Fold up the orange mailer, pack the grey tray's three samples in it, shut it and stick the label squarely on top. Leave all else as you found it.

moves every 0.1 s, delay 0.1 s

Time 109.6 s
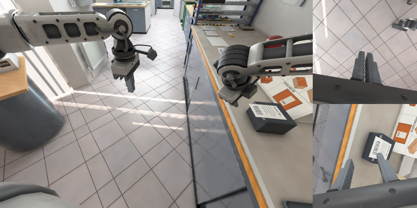C546 R578575331564574519567434534046e594507278 L475574341500600500475500403004e410518310 E514546

R509500512505527492500
R509501511505526492504
R511504509505523493500
R514507507504519494500
R519512504503514495500
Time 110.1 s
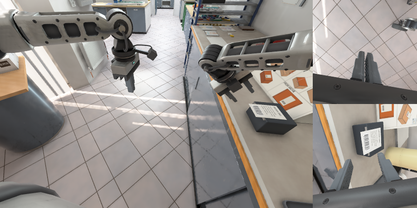C546 R584577337577564492564423497050e581515287 L475574341500600500475500403004e410518310 E514546

R523516501502510497500
R527520498501505499500
R528521496
R518514496500500499500
hold
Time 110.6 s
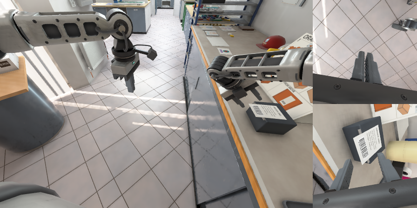C546 R597586336578561485560421489050e585522286 L475574341500600500475500403004e410518310 E514546

hold
hold
R508506500501498501500
R516512499500497500500
R519515497500497500500
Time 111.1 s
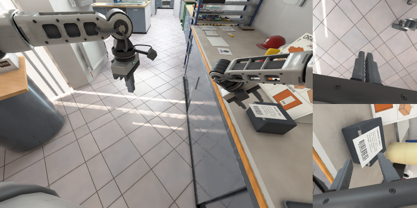C546 R600589336578561487561421490050e587523285 L475574341500600500475500403004e410518310 E514546

R518513498500497500500
R513506498500498500500
R508500499
R504498500
hold
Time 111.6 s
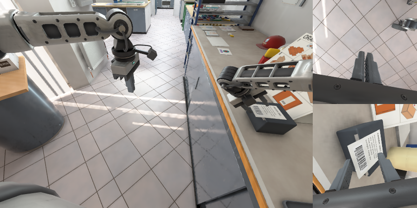C546 R606592335578561490561421492050e591523283 L475574341500600500475500403004e410518310 E514546

hold
hold
R500500500500500500475
hold
hold
hold
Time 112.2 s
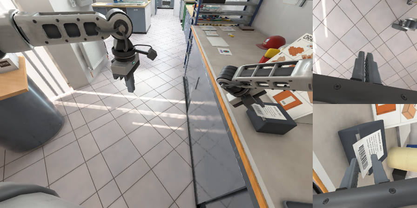C546 R606592335578562490561421492026e591523284 L475574341500600500475500403004e410518310 E514546

R505501499500500500474
hold
hold
hold
R502498500
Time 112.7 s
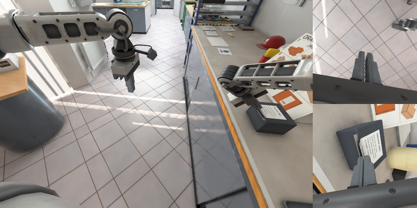C546 R606591335578562490561421492000e591523283 L475574341500600500475500403004e410518310 E514546

R501492500
R500484500
R497479500
R495475501
R494471501
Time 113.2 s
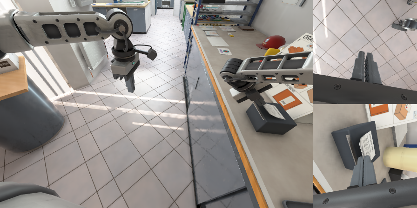C546 R605581335578562490561421492000e592518282 L475574341500600500475500403004e410518310 E514546

R491469501
R487468502500498499500
R480474503500492499500
R474486503500485500500e496482497
R470495504500480500500
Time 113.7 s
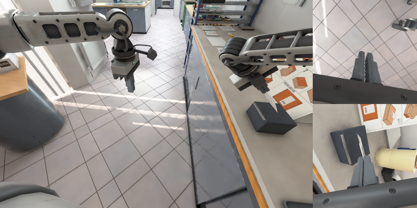C546 R596569336579561500561421500000e590508280 L475574341500600500475500403004e410518310 E514546

R468499504500477500500
R466501505500476500500 L501500500
R466502505500475500500 L501500500
R465502505499475500500
R464501504499476500500
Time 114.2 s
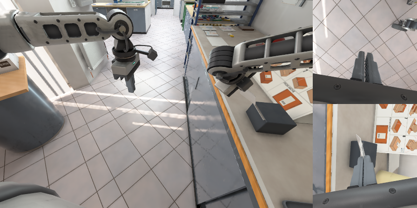C546 R577569339571561535555421527000e589504279 L475574341500600500475500403004e410518311 E514546

R464501504500476501500
R464502504500476501500 L501500500
R464502503500476500500
R463501503500475500500
R463501503500475500500
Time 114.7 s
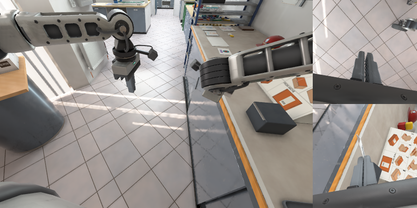C546 R557570340547561563537421549000e588501279 L476575341500600500475500403004e410518311 E514546

R463502502500476500500e498496499
R462502502500476501500e498496499
R462501502500475501500
R471500501500481500500 L501500500
R487501500500491500500 L501500500
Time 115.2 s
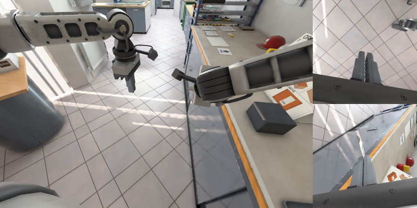C546 R538570341516561577512421560000e588500278 L476574341500600500475500403004e410518311 E514546

hold
R501500500
hold
B497500501
B491500504
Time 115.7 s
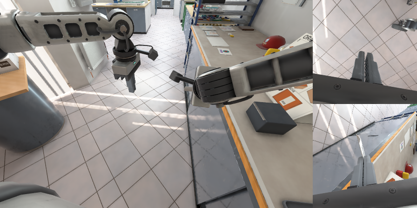C546 R537570341515562577511421561000e588500278 L476574341500600500475500403004e410518310 E514546

B481500508
B471500511
B462499515
B455499519
B448499521
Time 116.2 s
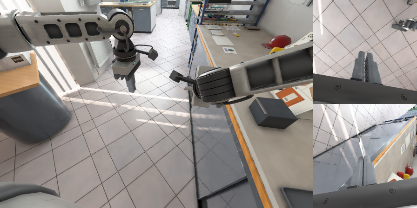C546 R537570341515562577512421560000e588500278 L476574341500600500475500403004e410518310 E514546

B442499523
R499499499 L499499499 B437499526
B434498527
R499500500 B433498527
B433498527
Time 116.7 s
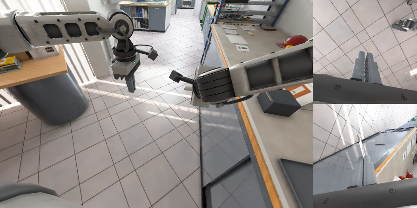C546 R537570341515561577511421560000e588500278 L476574341500600500475500403004e410518311 E514546

B434498527
B437499526
B441499524
B446499522
B453499520
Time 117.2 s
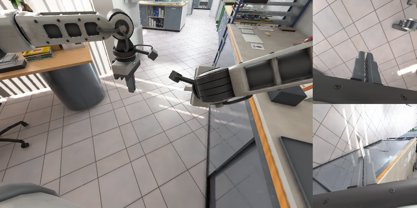C546 R537570341515561578511421560000e588501279 L476574341500600500475500403004e411518311 E514546

B461499516
R501501501 L501501501 B470500512
B479500509
B488500505
B496500500
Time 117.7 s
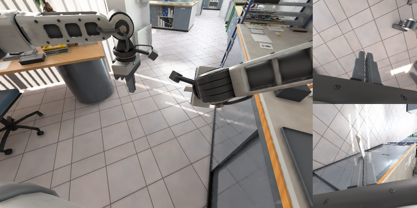C546 R537570341515561578511421560000e588501279 L476574341500600500475500403004e411518311 E514546

B500500495
B501500489
B500500482
B500500476
R501499499 L501500500 B499500470
